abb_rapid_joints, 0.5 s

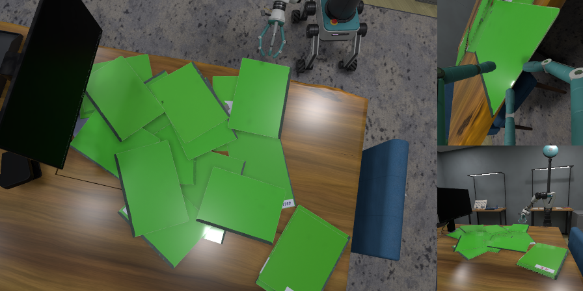R joints -25 33 20 122 9 -32 -149, 532 -550 35, 90 -22 -38, -37 9 -92, 47, tips 0 -32 198, 25 15 198, -26 14 198. Torso joints 264. Base. Camera 1323 -822 1418, -25 1 -97, 3 100 1
MoveAbsJ [-24.9,32.8,20.0,121.5,9.0,-31.7,-148.7], vmax, fine, tool0;
g_MoveTo 47.1;
Set_thumb [0.0,-31.6,198.2];
Set_index [25.0,14.6,198.0];
Set_middle [-25.5,14.5,198.2];
Set_torso [263.8];
Set_base [0.0,0.0,0.0];

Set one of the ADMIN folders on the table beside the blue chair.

MoveAbsJ [-17.5,29.0,15.6,110.3,2.7,-21.0,-149.1], vmax, fine, tool0;
g_MoveTo 64.3;
Set_thumb [0.0,-38.8,199.5];
Set_index [33.4,19.5,199.7];
Set_middle [-33.2,19.0,199.9];
